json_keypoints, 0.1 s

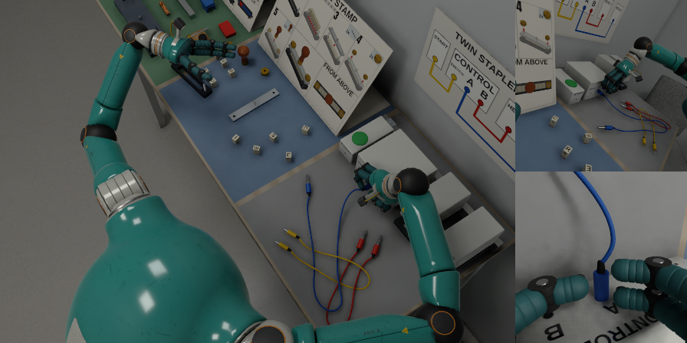R 568 -62 49, 5 48 -88, 11 87 48, 16, tips 0 -17 129, 12 15 130, -12 16 130. L 463 375 252, 45 -89 -7, -81 -44 39, 126, tips 0 75 145, 12 -74 147, -12 -74 147. Base. Camera 16 -400 1310, 26 40 -88, 76 -65 -7
{"right": {"points": [561.4, -119.2, 154.6, 565.8, -77.6, 40.7, 569.6, -46.3, 57.9], "thumb": [0.0, -17.4, 129.0], "index": [11.5, 15.1, 130.2], "middle": [-11.5, 16.1, 130.3]}, "left": {"points": [409.3, 482.0, 260.2, 404.2, 343.0, 280.3, 522.5, 407.2, 223.4], "thumb": [0.0, 75.1, 145.4], "index": [11.5, -74.1, 146.5], "middle": [-11.5, -74.1, 146.5]}, "base": [0.0, 0.0, 0.000]}

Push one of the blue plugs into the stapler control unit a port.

{"right": {"points": [537.3, -121.6, 175.5, 540.3, -93.7, 56.6, 542.4, -51.9, 75.3], "thumb": [0.0, -22.3, 129.7], "index": [11.5, 20.7, 130.8], "middle": [-11.5, 20.9, 130.9]}, "left": {"points": [409.3, 482.1, 260.1, 404.1, 343.1, 280.2, 522.4, 407.3, 223.3]}, "base": [0.1, 0.0, 0.000]}
